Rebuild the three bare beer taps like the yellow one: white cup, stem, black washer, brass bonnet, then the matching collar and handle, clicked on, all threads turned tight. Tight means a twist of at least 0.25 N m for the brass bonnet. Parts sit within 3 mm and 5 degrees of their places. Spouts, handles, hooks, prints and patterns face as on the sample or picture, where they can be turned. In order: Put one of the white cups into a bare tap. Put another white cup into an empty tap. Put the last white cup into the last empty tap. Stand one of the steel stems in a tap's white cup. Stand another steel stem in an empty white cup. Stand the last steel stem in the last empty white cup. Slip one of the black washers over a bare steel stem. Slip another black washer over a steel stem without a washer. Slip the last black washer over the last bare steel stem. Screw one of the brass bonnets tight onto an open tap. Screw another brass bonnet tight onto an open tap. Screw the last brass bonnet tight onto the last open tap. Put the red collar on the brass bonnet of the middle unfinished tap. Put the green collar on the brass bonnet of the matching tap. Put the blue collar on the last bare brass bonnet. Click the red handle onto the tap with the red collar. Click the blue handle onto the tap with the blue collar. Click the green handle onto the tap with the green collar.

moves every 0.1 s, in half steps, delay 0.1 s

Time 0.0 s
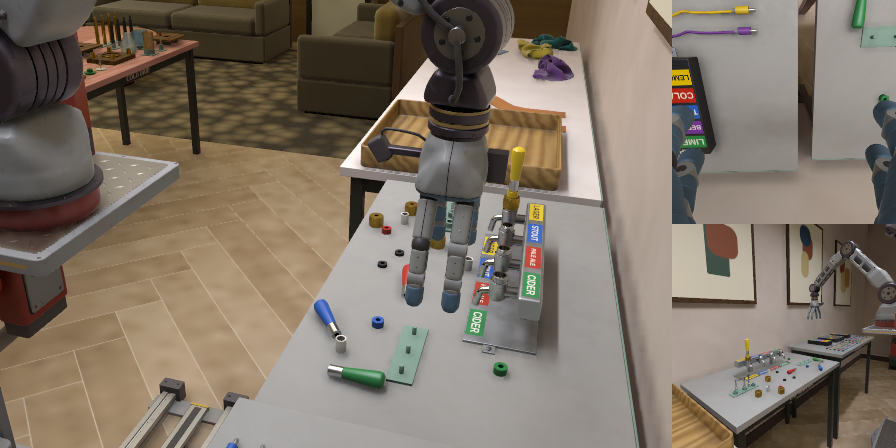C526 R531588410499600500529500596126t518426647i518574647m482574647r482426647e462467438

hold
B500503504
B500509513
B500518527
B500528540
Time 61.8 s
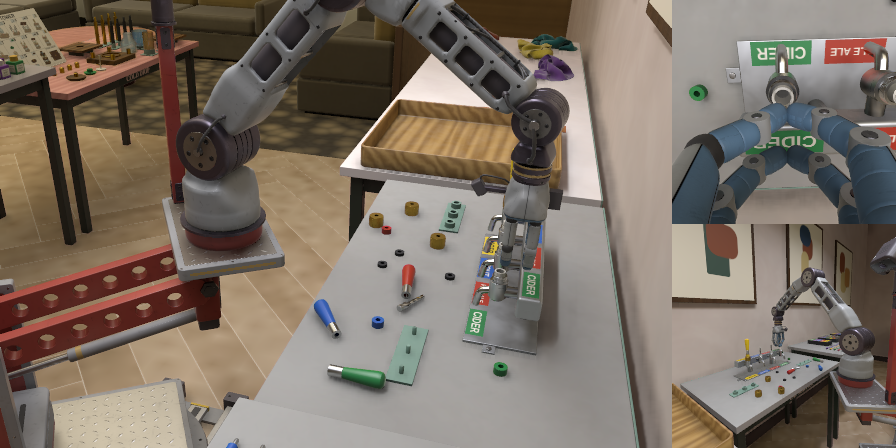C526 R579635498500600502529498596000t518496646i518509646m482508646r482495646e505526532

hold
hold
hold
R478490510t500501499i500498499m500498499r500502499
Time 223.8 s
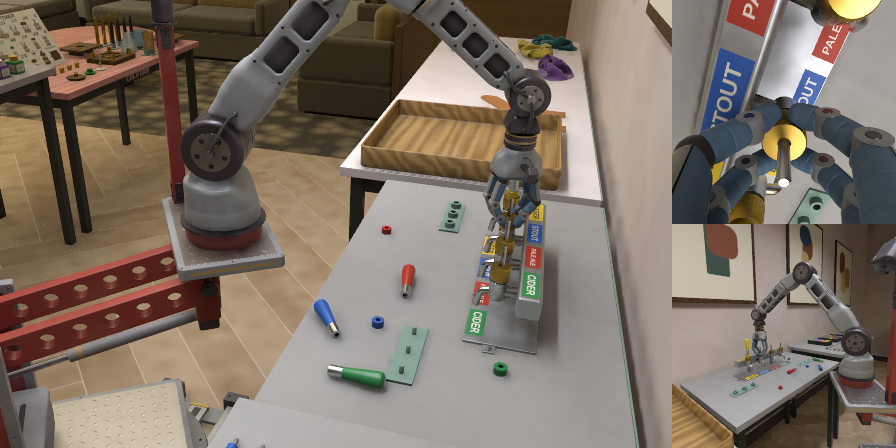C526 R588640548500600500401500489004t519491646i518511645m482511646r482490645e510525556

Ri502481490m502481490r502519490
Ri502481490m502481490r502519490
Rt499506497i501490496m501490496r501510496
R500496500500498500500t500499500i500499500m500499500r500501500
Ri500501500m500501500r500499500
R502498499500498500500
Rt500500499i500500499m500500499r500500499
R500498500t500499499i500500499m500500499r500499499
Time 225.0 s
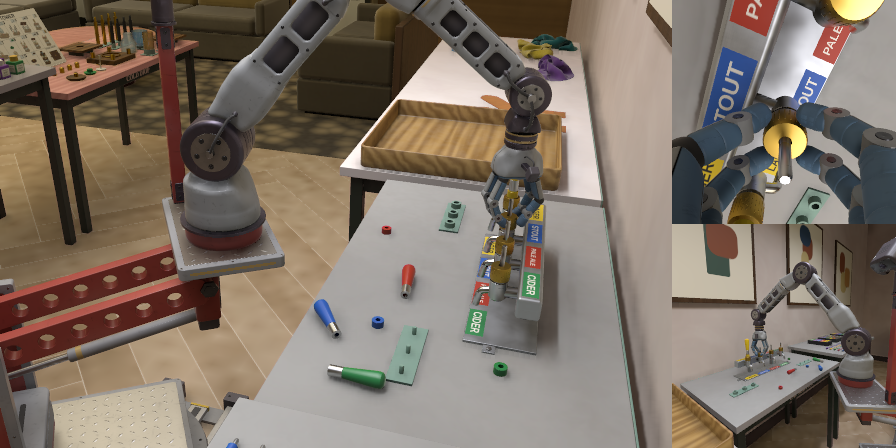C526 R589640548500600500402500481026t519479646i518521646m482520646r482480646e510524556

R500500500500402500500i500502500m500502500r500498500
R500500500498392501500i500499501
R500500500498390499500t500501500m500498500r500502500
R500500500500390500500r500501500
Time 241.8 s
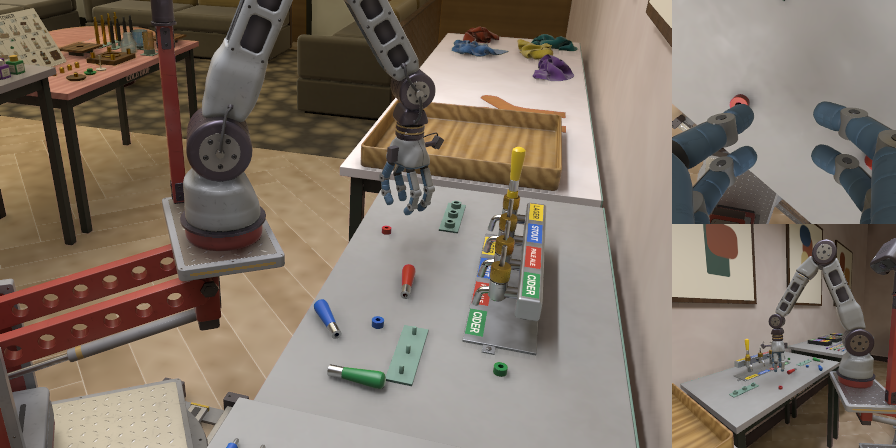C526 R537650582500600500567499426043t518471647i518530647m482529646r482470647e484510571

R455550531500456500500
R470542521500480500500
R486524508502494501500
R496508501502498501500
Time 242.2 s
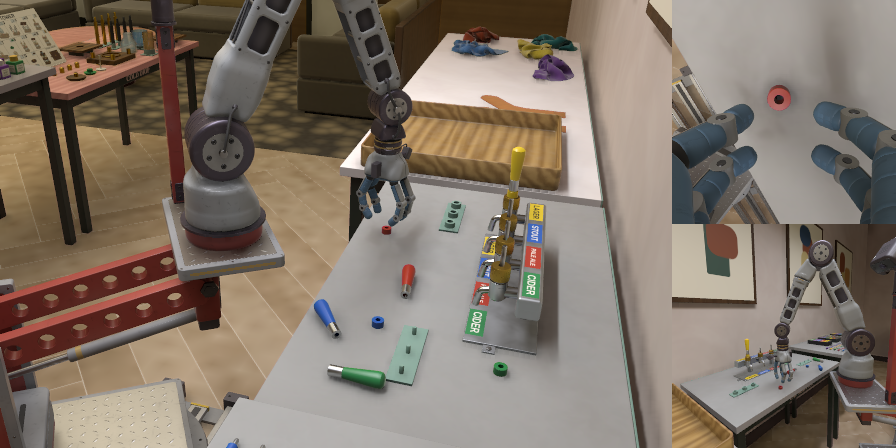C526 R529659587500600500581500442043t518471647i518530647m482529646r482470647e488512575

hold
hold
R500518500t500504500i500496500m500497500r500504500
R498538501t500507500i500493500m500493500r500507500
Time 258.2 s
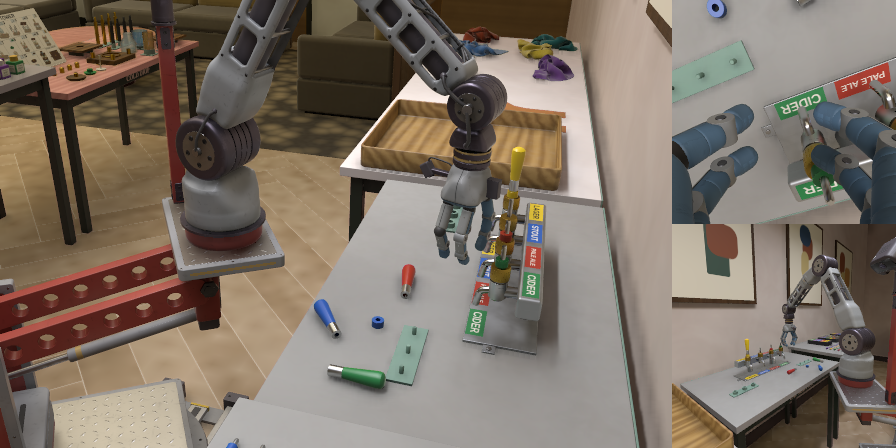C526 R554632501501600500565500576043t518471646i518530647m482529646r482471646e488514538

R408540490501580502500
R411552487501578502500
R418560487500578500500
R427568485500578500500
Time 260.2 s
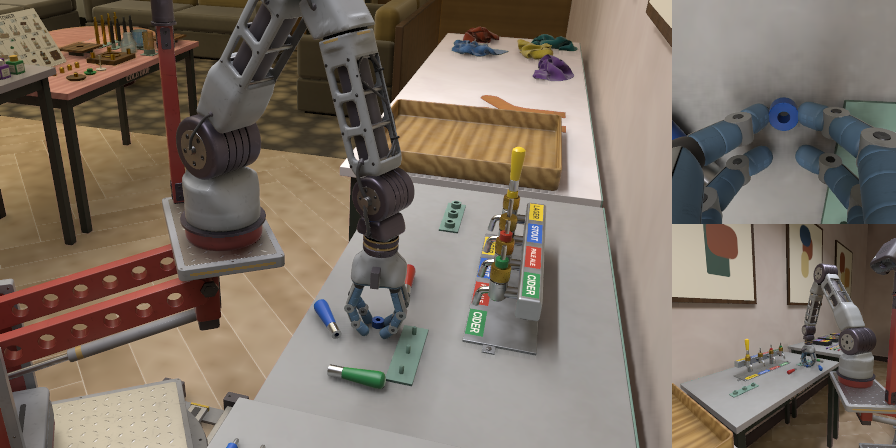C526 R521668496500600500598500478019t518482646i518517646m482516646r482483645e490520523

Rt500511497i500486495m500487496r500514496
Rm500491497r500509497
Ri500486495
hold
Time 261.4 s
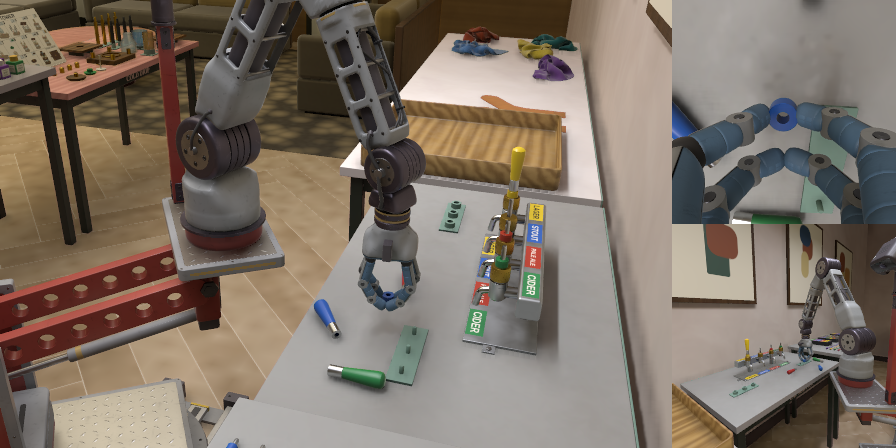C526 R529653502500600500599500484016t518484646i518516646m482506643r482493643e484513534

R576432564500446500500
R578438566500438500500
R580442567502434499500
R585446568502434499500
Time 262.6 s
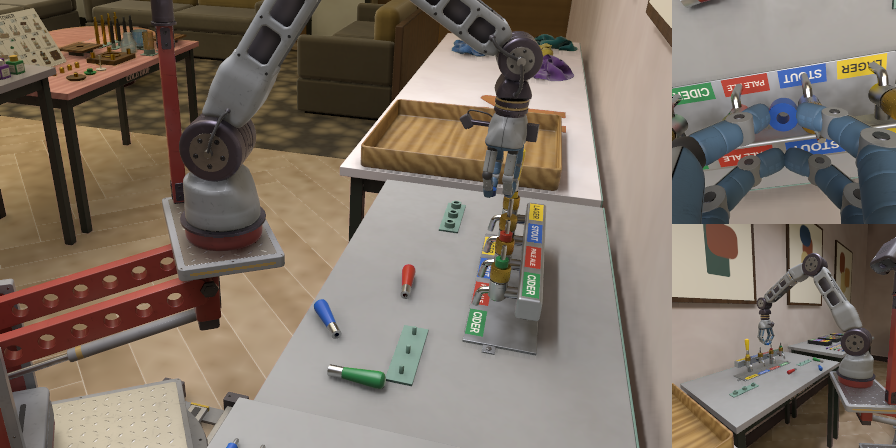C526 R585622545499600500534500594016t518484646i518516646m482506643r482493643e501518555

R552510517499488498500
R528510505499496498500
hold
hold
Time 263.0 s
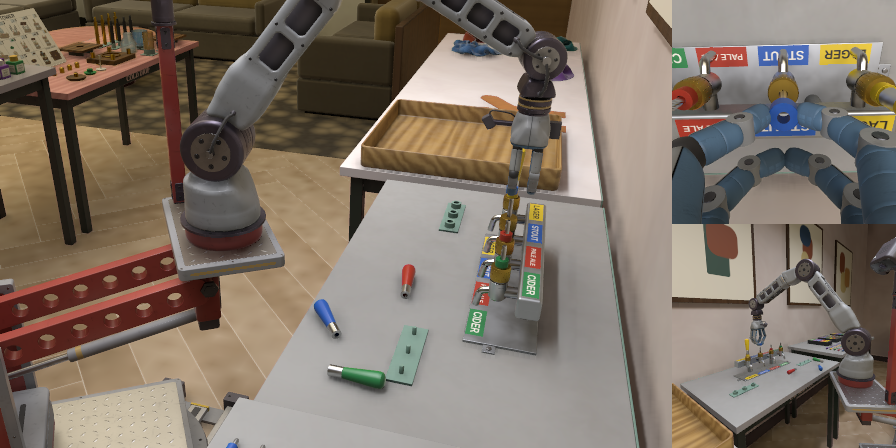C526 R592623547500600500528500596016t518484646i518516646m482506643r482493643e506522556

hold
R502506499
R504512499
R501514498
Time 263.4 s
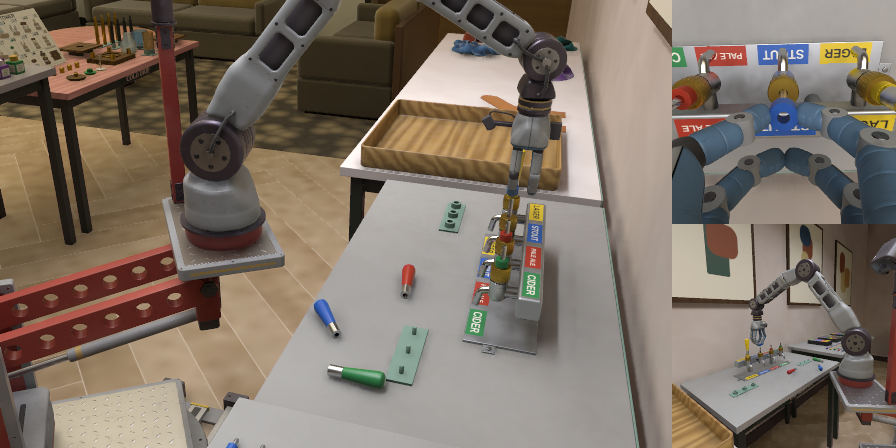C526 R593624547500600500529500596016t518484646i518516646m482506643r482493643e506522556

R499516498
R500524500
R500530500
R500536500
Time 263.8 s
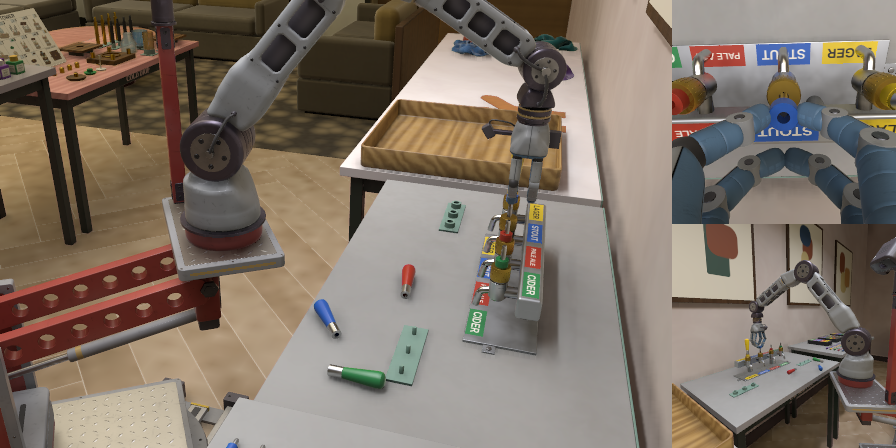C526 R593629547500600500529500596016t518484646i518516646m482506643r482493643e509523555

R500538500
R500530500
R500516500
R500508500
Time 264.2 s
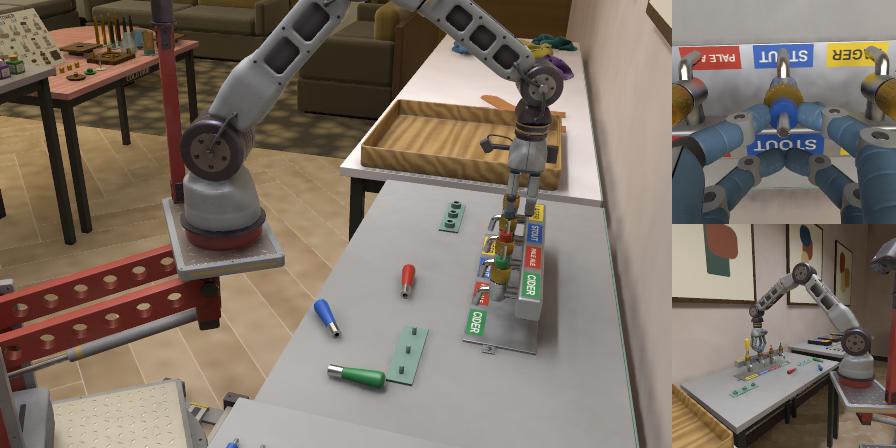C526 R593636547500600500529500596016t518484646i518516646m482506643r482493643e511525555

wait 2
Rt500507497i500489496m500497499r500502499
Rt500502499i500496499m500499500r500501500
Rt500499500i500501500m500501500r500499500
hold
Ri500501500m500501500r500499500
Rt500499500i500501500m500501500r500499500
Rt500497500i500503500m500503500r500497500
Rt500492500i500507500m500511502r500490502
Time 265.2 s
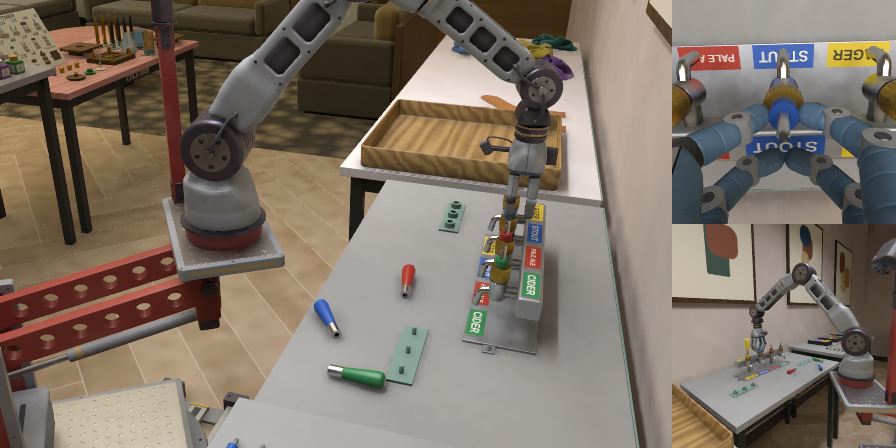C526 R593636547500600500529500596020t518483646i518518647m482508643r482492643e511525555

Rt500490500i500509500m500516503r500484503
Rt500489500i500511500m500519503r500481503
Rt500493500m500514502
Rm500509501r500491501
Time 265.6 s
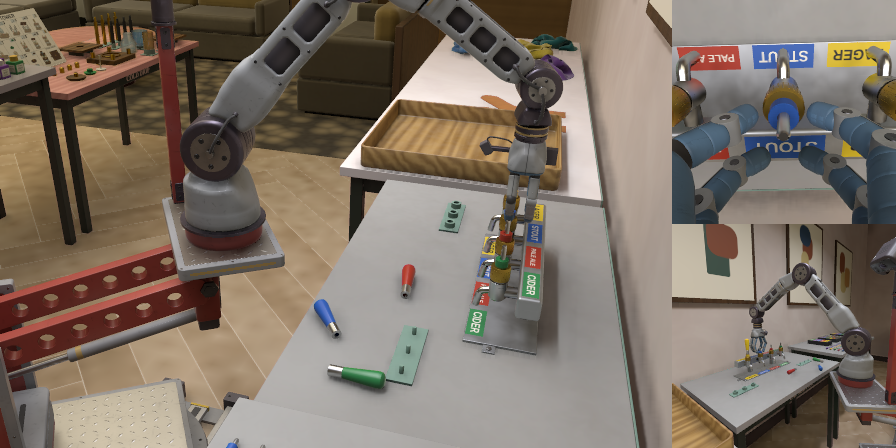C526 R593636547500600500529500596041t518471646i518528647m482524646r482476646e511525555

hold
hold
R496496501
R479484506m500501500r500499500
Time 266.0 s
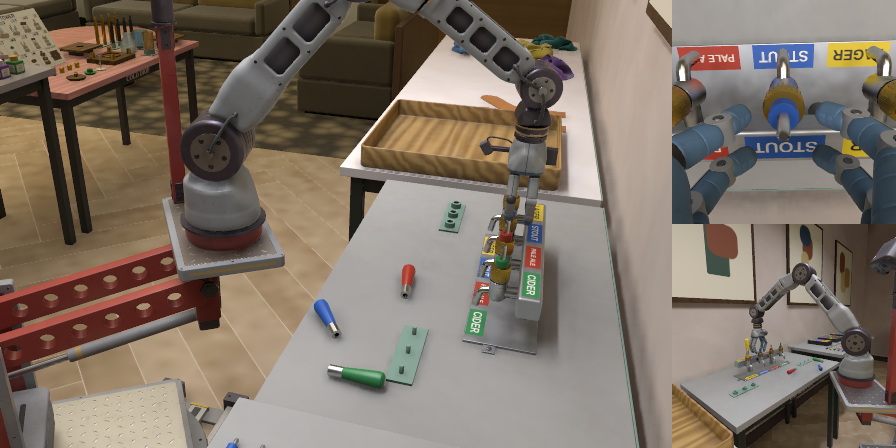C526 R593636547500600500529500596046t518469646i518531647m482530646r482470646e511525555

R455472510500504500500
R424468508500526500500
R400476505500550500500
R394494498500566500500
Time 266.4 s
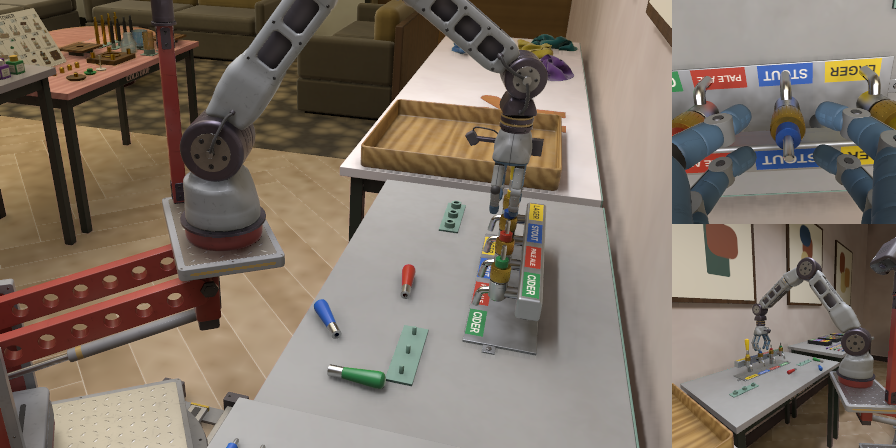C526 R580630549500600500541500591046t518469646i518531647m482531646r482469646e497516557

R395514489501576502500
R400532482502580501500
R404544476502580499500
R412556472500578500500
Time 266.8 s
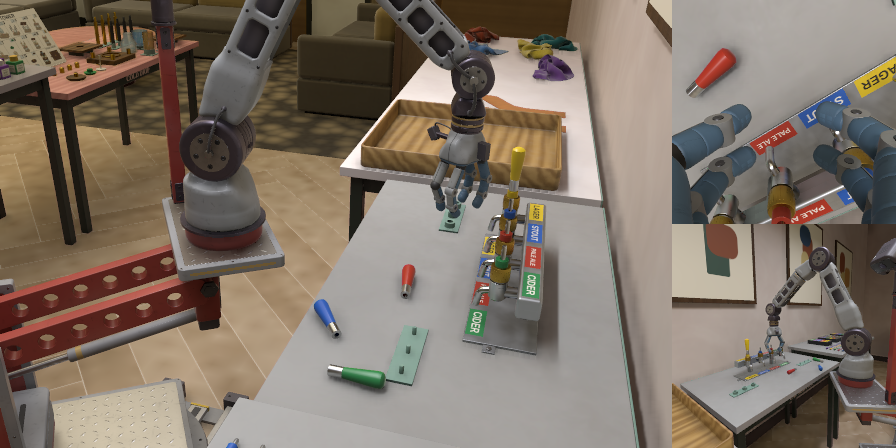C526 R557635546500600500584500554046t518469646i518531647m482531646r482469646e485510556

R419564468501578502500
R430574463501576502500
R444576461500570500500
R472566466500546500500
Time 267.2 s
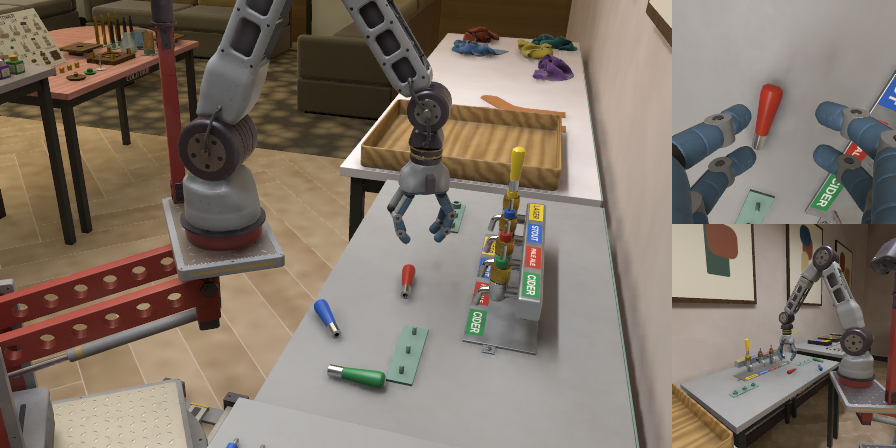C526 R540649538500600500600500499046t518469646i518531647m482531646r482469646e487511551

R497548474500524500500
R505526486
R503508495
hold
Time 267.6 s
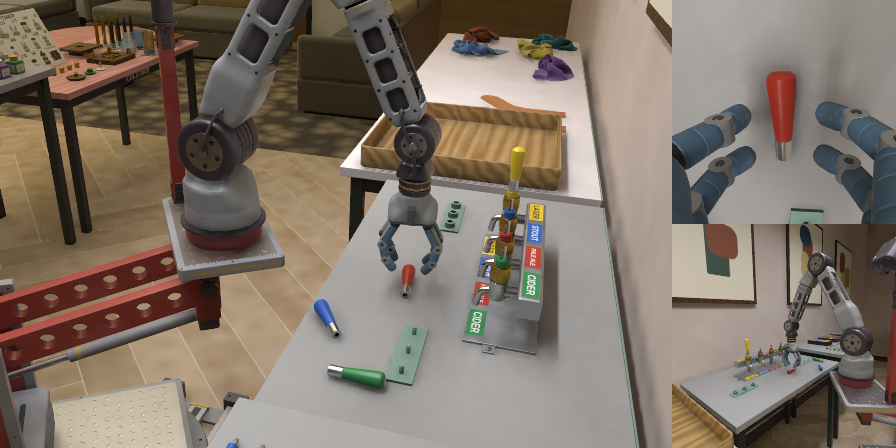C526 R539658534500600500598500482046t518469646i518531647m482531646r482469646e492514547

hold
R498518501t500501500i500498500m500499500r500501500
R498538501500498500500t500505500i500495500m500495500r500505500
R500544500t500508500i500491500m500492500r500508500
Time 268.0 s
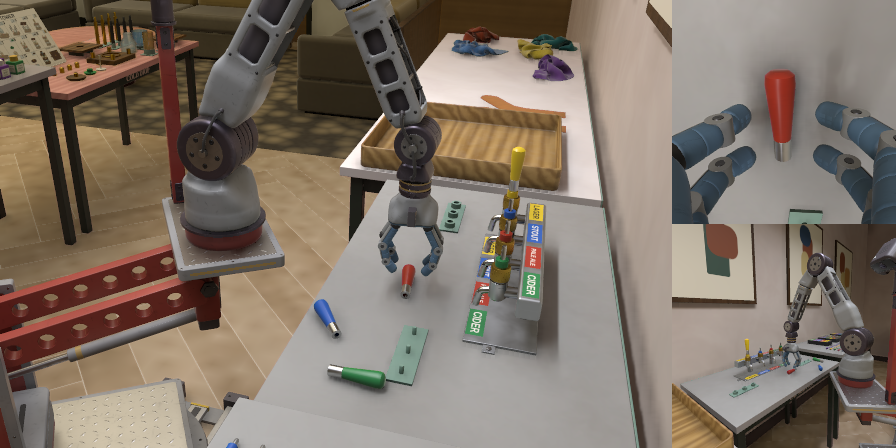C526 R539661534500600500598500482045t518469646i518531647m482531646r482469646e495516546

R499538498t500510500i500489500m500489500r500511500
R499522498t500511500i500488500m500488500r500511500
Rt500506500i500495500m500495500r500505500
Rt500509497i500486495m500487496r500513496
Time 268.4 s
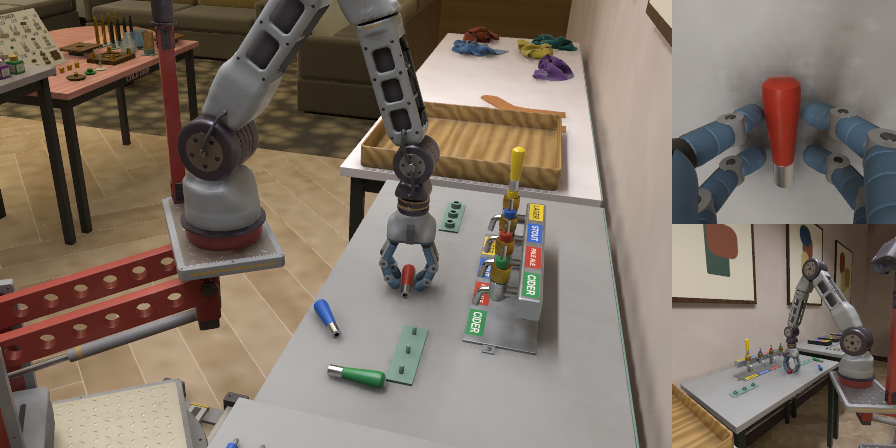C526 R538667533500600500599500483023t518481647i518520647m482519647r482481646e500519545

Rt500520490i500469484m500472485r500528485
Rt500531482i500455471m500459473r500541473
Rt500532481i500455469m500460473r500540473
Rm500461474
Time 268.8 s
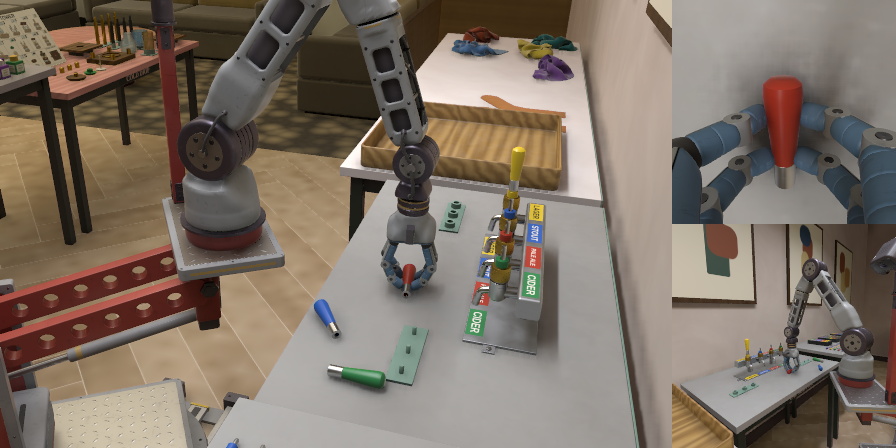C526 R538667533500600500599500483018t518483645i518517646m482514644r482486644e500519545

Rr500538475
hold
Rt500530483
hold
R500492500
R501480502
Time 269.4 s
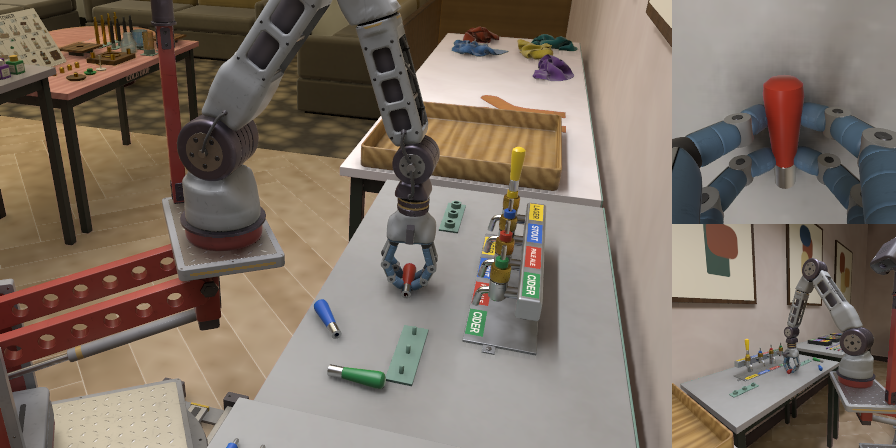C526 R538667533500600500599500483018t518483645i518517646m482514644r482487644e499518545

R504462501498500494500
R510446497497502488500
R523426494503512481500
R535416491512526474500
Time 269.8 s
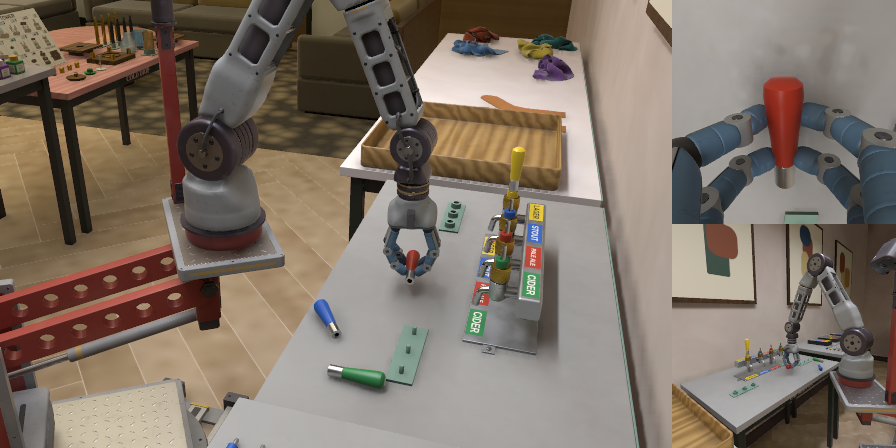C526 R540658533506600499598494481018t518483645i518517646m482514644r482487644e492514547

R536422488524538475500
R536434486537544475500
R538442486545546475500
R538444488551544474500
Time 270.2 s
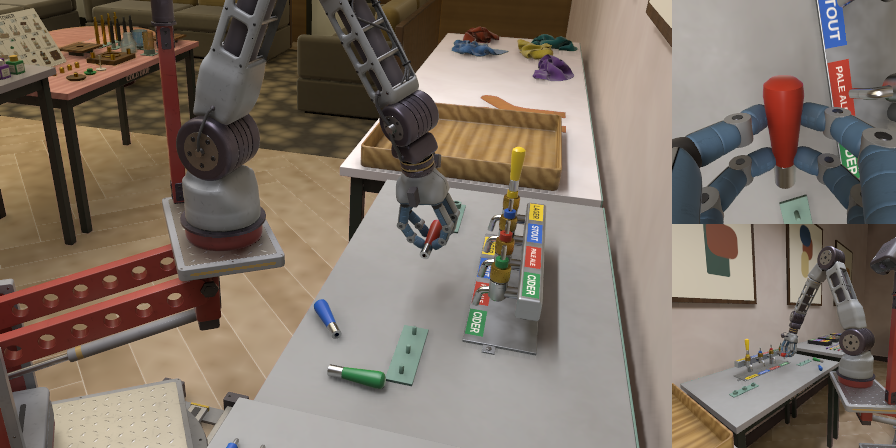C526 R550640531530594518583484447018t518483645i518517646m482514644r482487644e477508546

R536448488554542469500
R536452488555540464500
R539456489554538461500
R539460489551538457500
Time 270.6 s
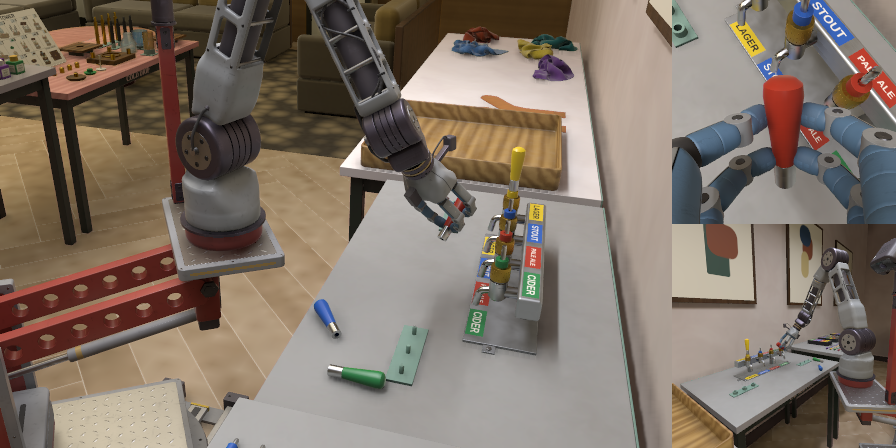C526 R558630529556575537562492422018t518483645i518517646m482514644r482487644e475508541

R539462489545538452500
R541462491540538450500
R549462489533538445500
R553466490522540442500
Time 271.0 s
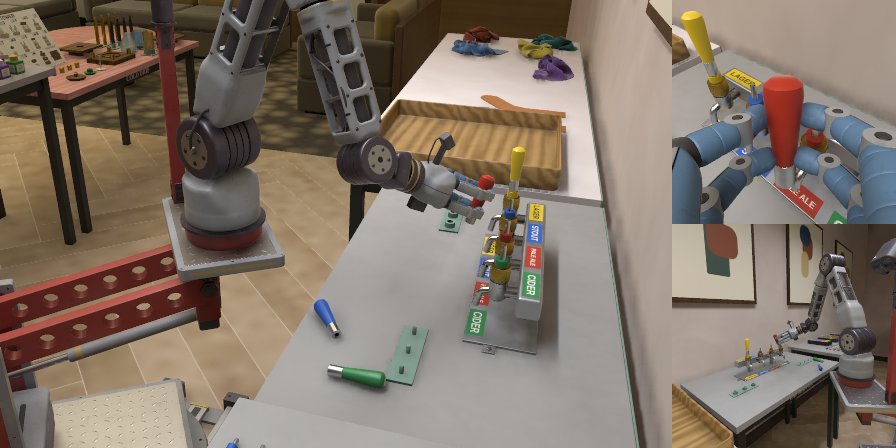C526 R570618527589531532533503406018t518483645i518517646m482514644r482487644e482513531

R551476488508532454500
R547486489500518471500
R532494495500508485500
R513500501
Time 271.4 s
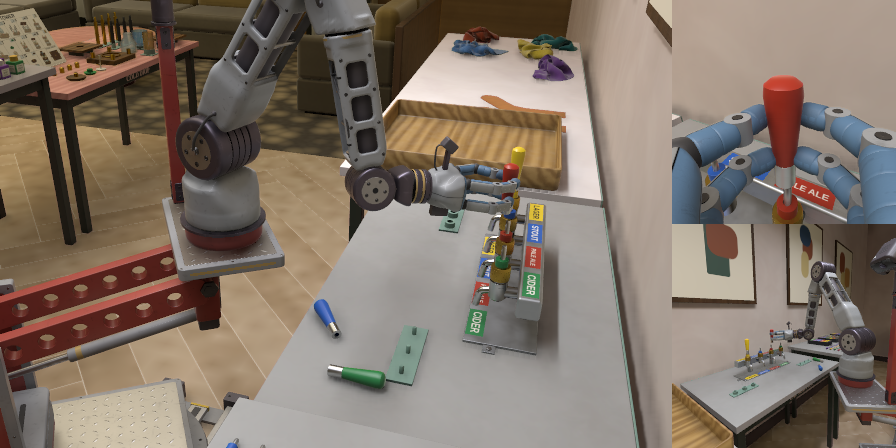C526 R579614524598507517518500402018t518483645i518517646m482514644r482487644e493519529

R502500501
hold
hold
R500508500
R500518500
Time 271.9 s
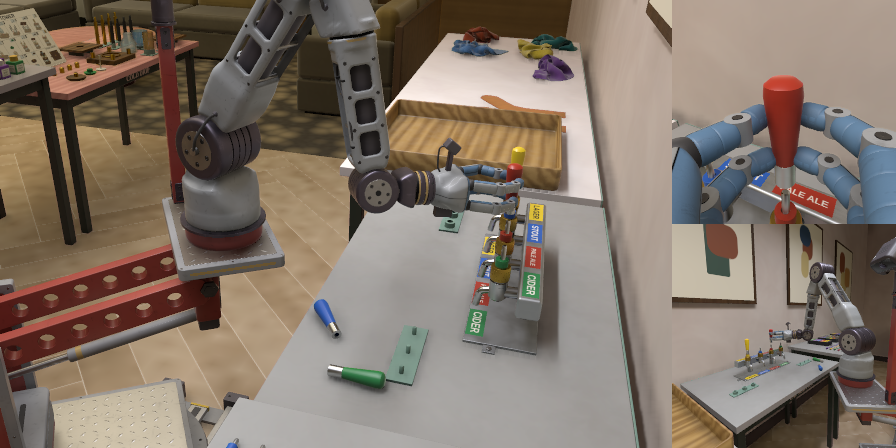C526 R580614524598507517517500402018t518483645i518517646m482514644r482487644e494520529

R502520499
R502516499498500501500
R500512500
R498510501
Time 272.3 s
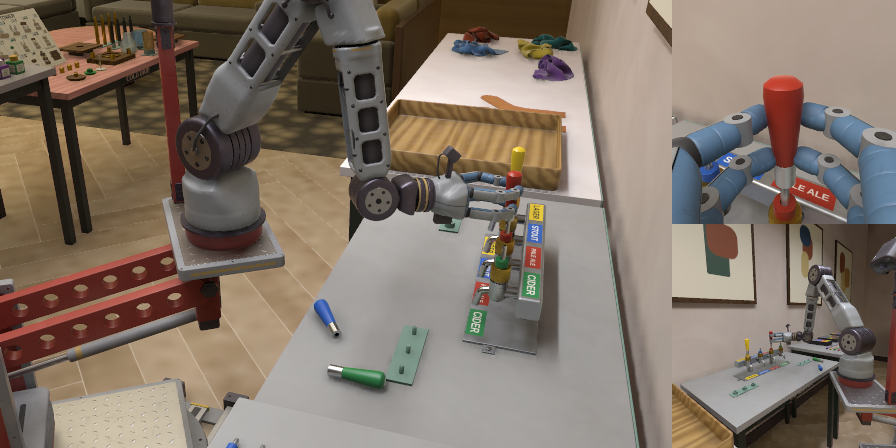C526 R580618524598507517517499402018t518483645i518517646m482514644r482487644e497522527

R500508500
Rt500531482i500455469m500461475r500537476
hold
hold
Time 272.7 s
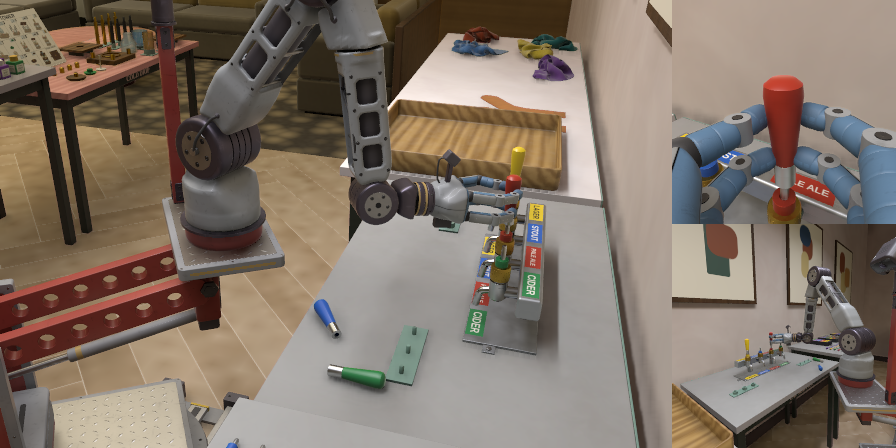C526 R580620524598507517517499402018t518484645i518517646m482514644r482487644e498523526

R500514500
R500526500
R500526500
R498516501
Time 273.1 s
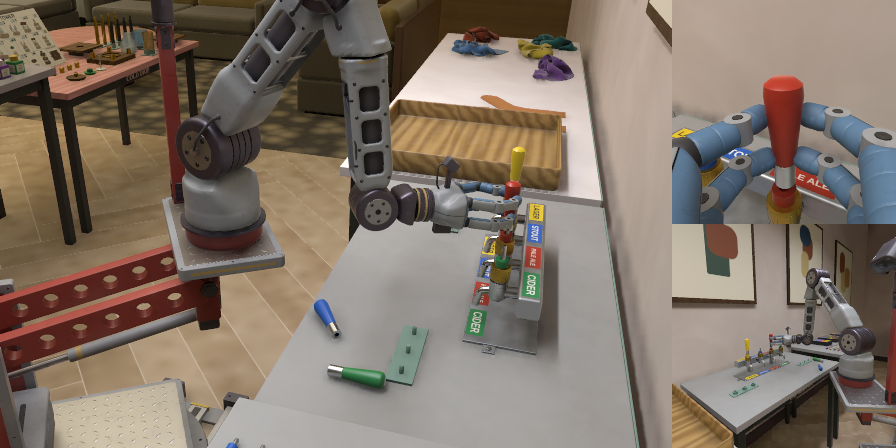C526 R580624524598507517517499402018t518484645i518517646m482514644r482487644e501526524

R500514500
R500518500
R500520500
R500522500i500456470m500461473r500539474
